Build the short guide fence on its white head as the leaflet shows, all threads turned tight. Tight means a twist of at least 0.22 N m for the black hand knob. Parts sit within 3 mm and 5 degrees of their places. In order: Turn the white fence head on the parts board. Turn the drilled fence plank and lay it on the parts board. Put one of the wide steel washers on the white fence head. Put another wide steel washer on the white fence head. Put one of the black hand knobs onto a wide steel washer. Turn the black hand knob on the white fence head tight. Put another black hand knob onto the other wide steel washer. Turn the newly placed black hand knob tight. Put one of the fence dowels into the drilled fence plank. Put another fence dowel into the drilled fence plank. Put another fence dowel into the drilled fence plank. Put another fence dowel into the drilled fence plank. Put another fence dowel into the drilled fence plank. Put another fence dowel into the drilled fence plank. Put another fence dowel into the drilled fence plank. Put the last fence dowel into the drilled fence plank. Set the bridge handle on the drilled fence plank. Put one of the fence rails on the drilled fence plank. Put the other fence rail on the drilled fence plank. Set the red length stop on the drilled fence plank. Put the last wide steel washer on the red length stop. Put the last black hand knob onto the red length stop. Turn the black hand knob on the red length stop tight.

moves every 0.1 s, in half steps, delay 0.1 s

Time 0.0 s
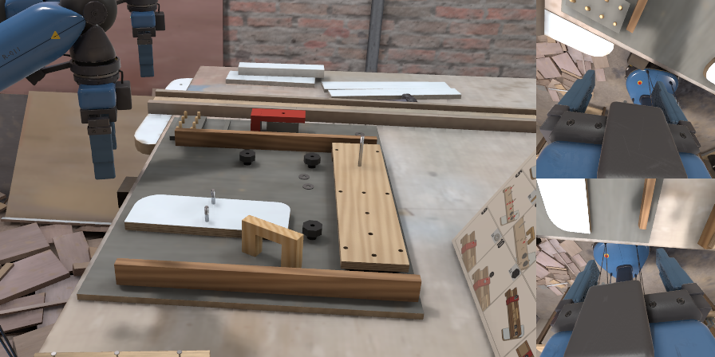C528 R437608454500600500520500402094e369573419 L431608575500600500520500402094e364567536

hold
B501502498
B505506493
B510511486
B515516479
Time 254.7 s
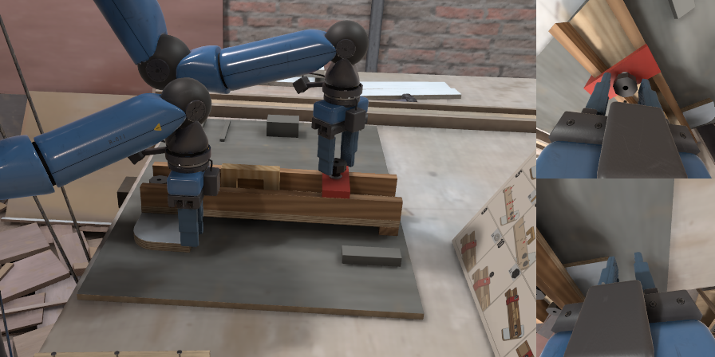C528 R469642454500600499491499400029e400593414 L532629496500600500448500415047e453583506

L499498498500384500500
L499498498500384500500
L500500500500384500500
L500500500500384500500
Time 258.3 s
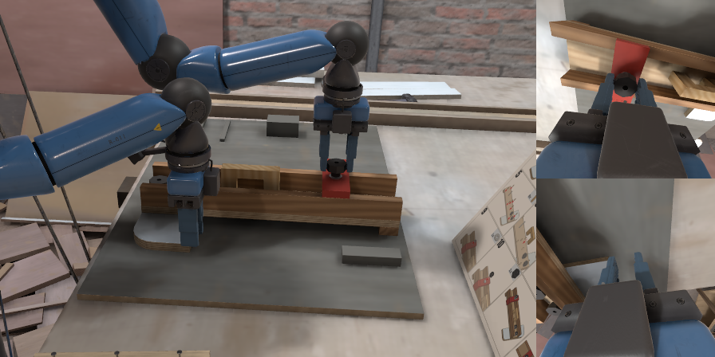C528 R469642454500600499491499400029e400593414 L532629496500600500404500527037e453583506

L500500500500616500500
L500500500500616500500
L500500500500616500500
L500500500500606500500
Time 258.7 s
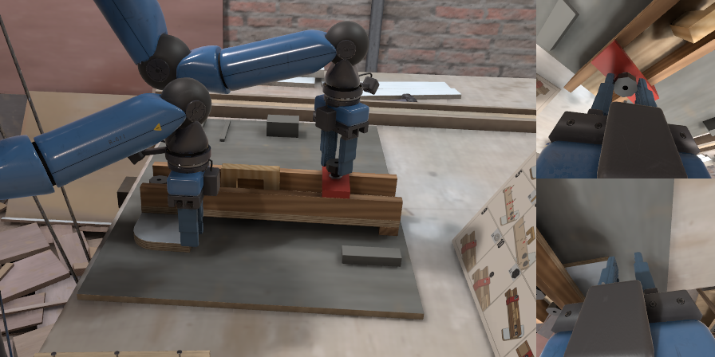C528 R469642454500600499491499400029e400593414 L532629495500600500461500592037e453583506

L500500500500566500500
hold
hold
L500500500500500500500
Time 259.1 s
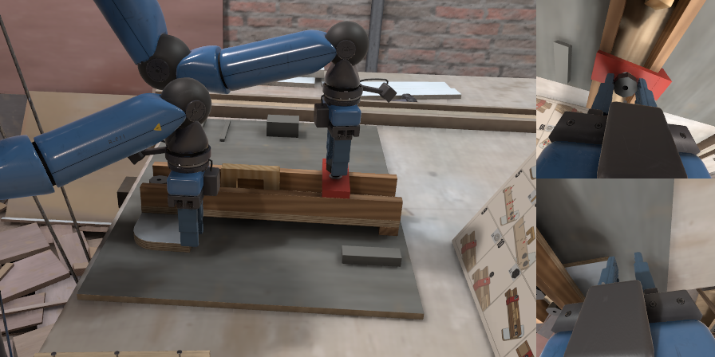C528 R469642454500600499491499400029e400593414 L532629495500600500489500599037e453583506

L500500500500500500510
hold
hold
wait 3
L498498501500492500500
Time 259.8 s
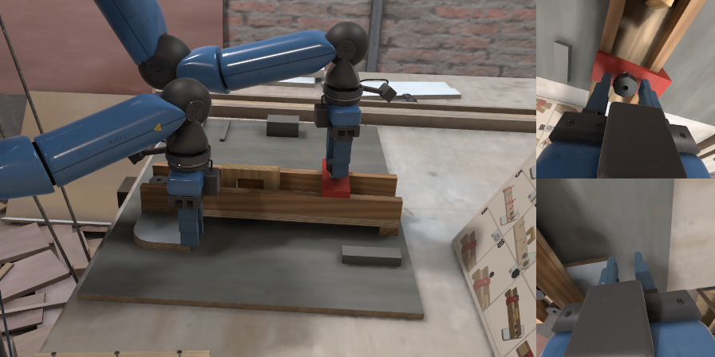C528 R469642454500600499491499400029e400593414 L532629495500600500489500599047e453583506

L498498501500450500500
L500500500500406500500
L500500500500388500500
L500498500500386500500
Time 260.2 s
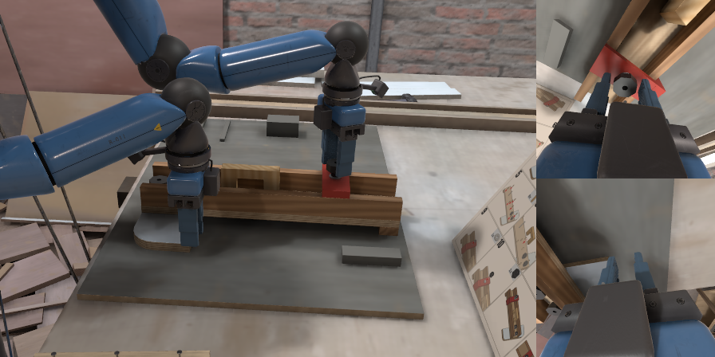C528 R469642454500600499491499400029e400593414 L532629496500600500444500583047e453583506

L500498500500386500500
L500500500500384500500
L500500500500384500500
L500500500500384500500
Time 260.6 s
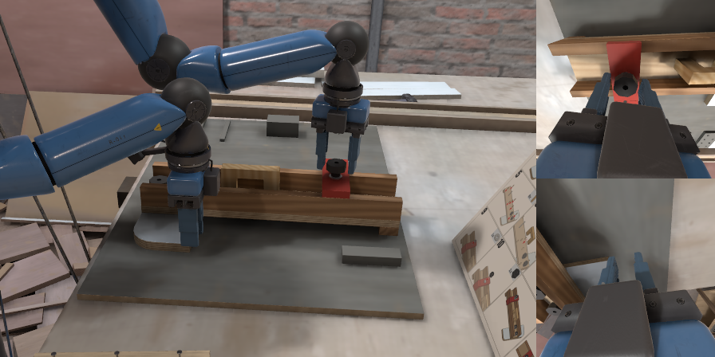C528 R469642454500600499491499400029e400593414 L532629496500600500400500508047e453583506

L499500498500384500500
L499498498500384500500
L498498501500386500500
L498500501500386500500
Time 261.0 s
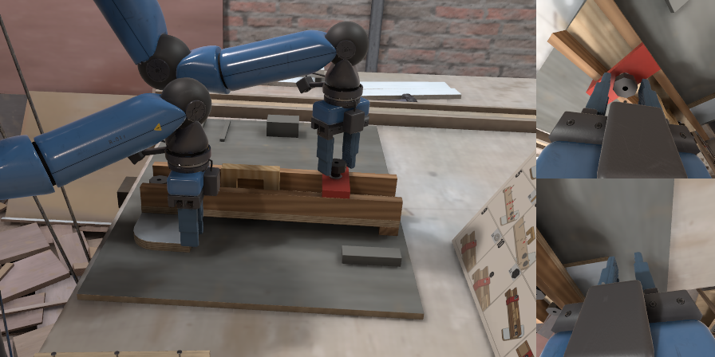C528 R469642454500600499491499400029e400593414 L532629495500600500431500428047e453583506

L500500500500384500500
L500500500500384500500
L500498500500384500500
L500500500500384500500
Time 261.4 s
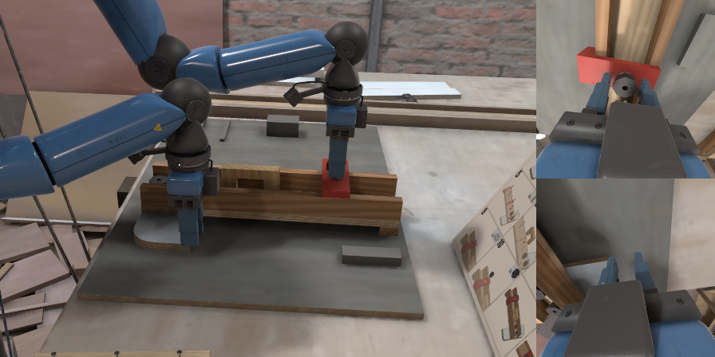C528 R469642454500600499491499400029e400593414 L531629495500600500524500403047e453583506

L500500500500384500500
L500498500500384500500
L500498500499386498500
L500500500499384498500
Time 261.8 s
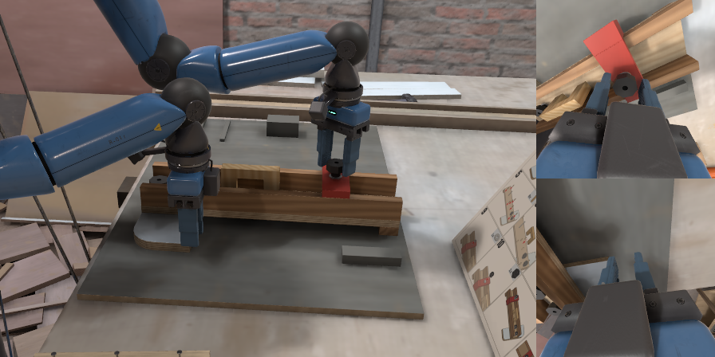C528 R469642454500600499491499400029e400593414 L532629495500600500585500448047e453583506

L498500501500384500500
L500498500500392500460
L500500500500434500460
L500500500500478500460
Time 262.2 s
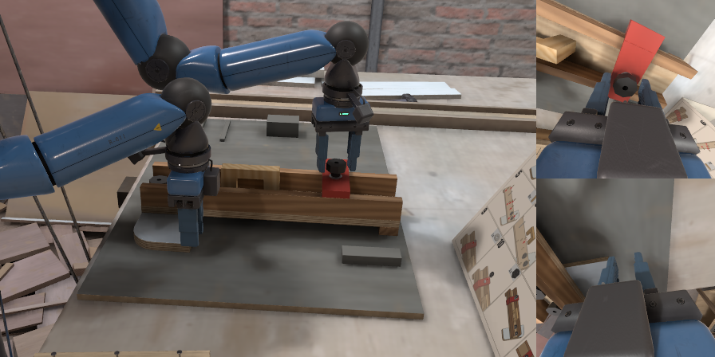C528 R469642454500600499491499400029e400593414 L532629495500600500596500526047e453583506

hold
L500498500500500500463
hold
L500498500500510500500
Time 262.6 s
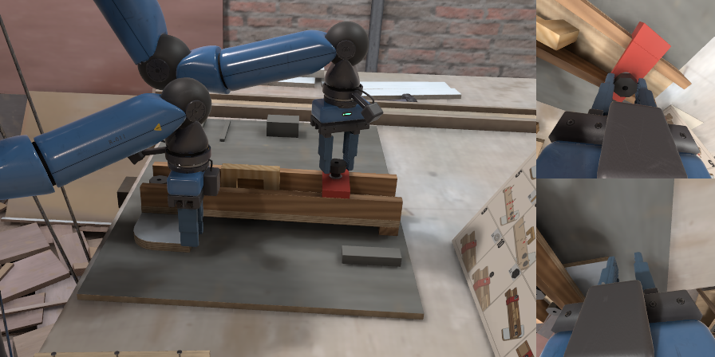C528 R469642454500600499491499400029e400593414 L532629495500600500595500531036e453583506

L500498500500550500500
L500498500500594500500
L500500500500612500500
L500500500500614500500
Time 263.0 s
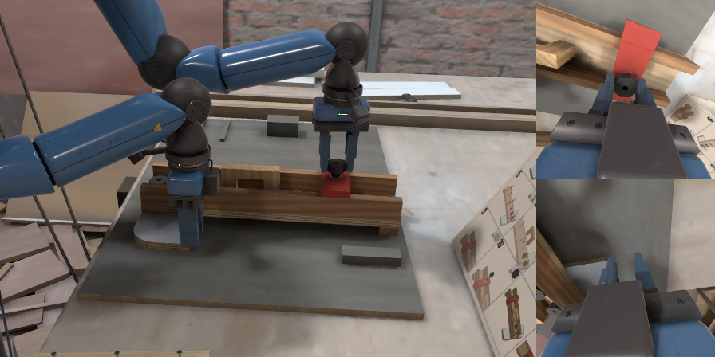C528 R469642454500600499491499400029e400593414 L532629495500600500598500482036e453583506

L500500500500616500500
L500500500500616500500
L500500500500616500500
L500500500500616500500
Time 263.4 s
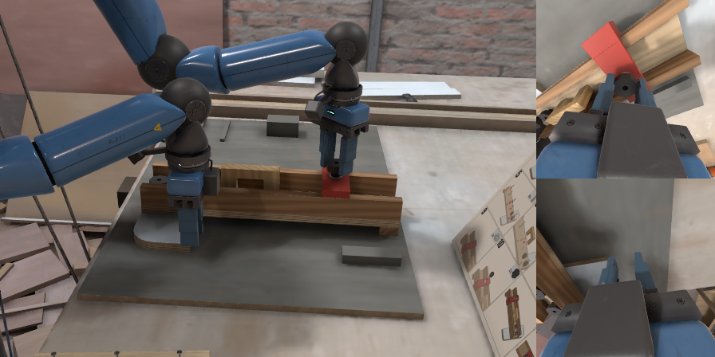C528 R469642454500600499491499400029e400593414 L531629495500600500548500412036e453583506

L500498500500616500500
L500498500500616500500
L500498500500616500500
L500498500500616500500
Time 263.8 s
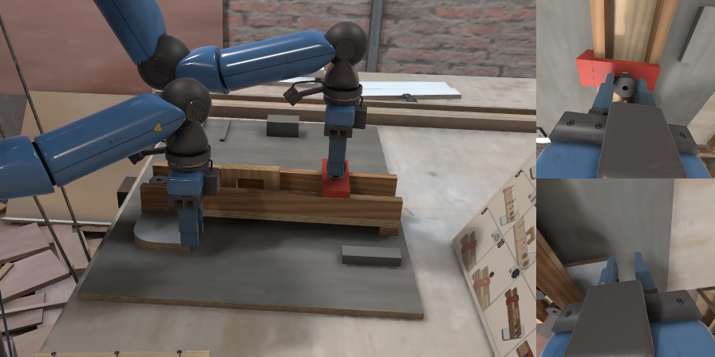C528 R469642454500600499491499400029e400593414 L531629495500600500462500408036e453583506

L500498500500616500500
L500498500500616500500
L500498500500616500500
L500498500502616499500
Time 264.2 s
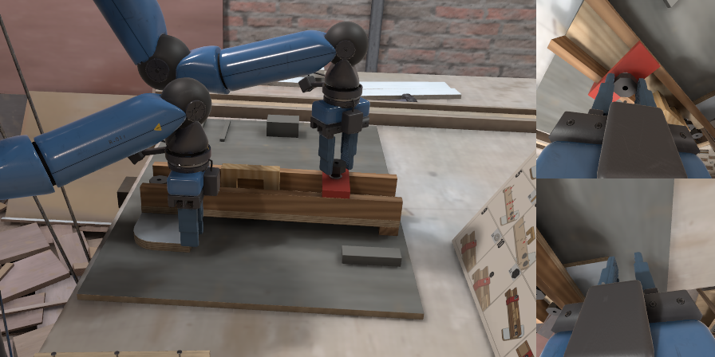C528 R469642454500600499491499400029e400593414 L532630495500600500404500472036e453583506

L500498500502616499500
L500498500500616500500
L500498500500616500500
L500500500500616500500
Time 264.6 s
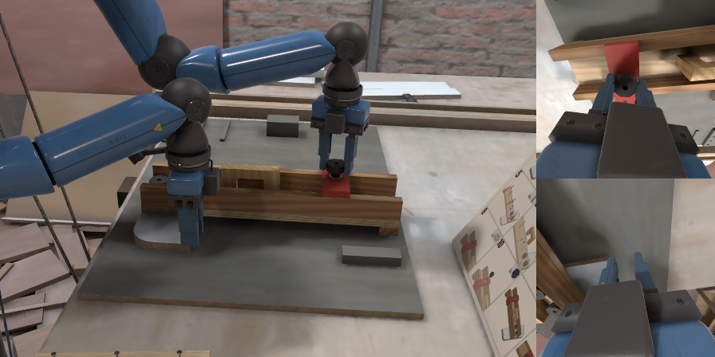C528 R469642454500600499491499400029e400593414 L532630495500600500418500557036e453583506

L500500500500616500500
L500500500500608500500
L500498500500566500500
L500498500500522500500
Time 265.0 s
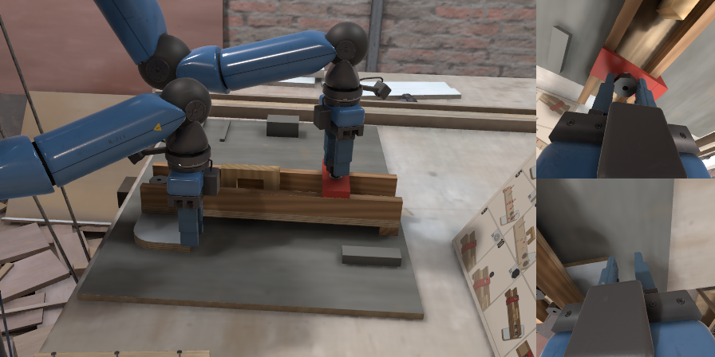C528 R469642454500600499491499400029e400593414 L532630495500600500488500599036e453583506

hold
hold
L500498500500500500511
hold
hold
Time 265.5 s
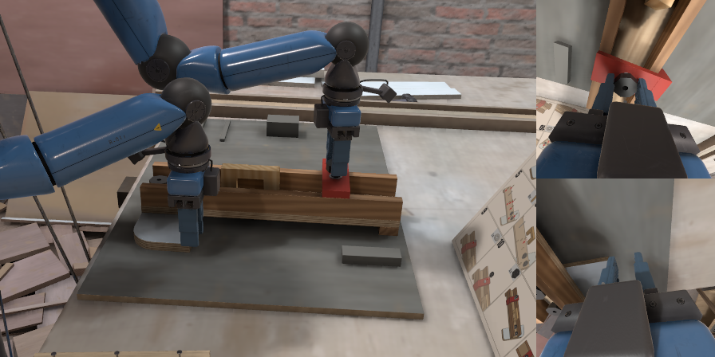C528 R469642454500600499491499400029e400593414 L532630495500600500489500599042e453583506

hold
L498500501500492500500
L498500501500452500500
L500500500500408500500
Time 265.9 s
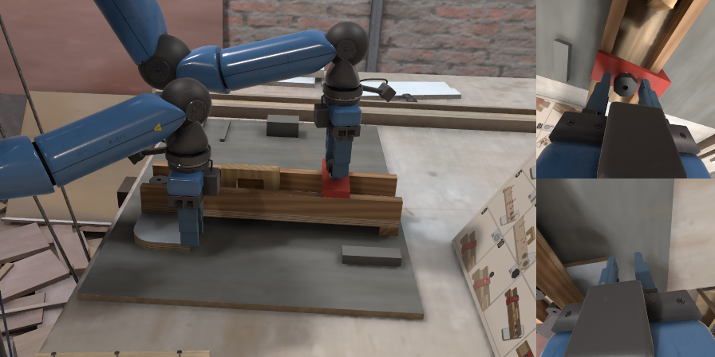C528 R469642454500600499491499400029e400593414 L531629495500600500473500596047e453583506

L500500500500390500500
L500500500500386500500
L500500500500384500500
L500500500500386500500
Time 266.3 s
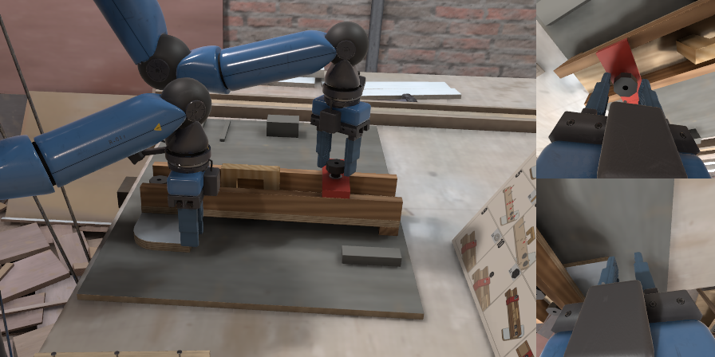C528 R469642454500600499491499400029e400593414 L532630496500600500409500542047e453583506

L498500501500386500500
L498498499500386500500
L499498498500386500500
L500500500500386500500
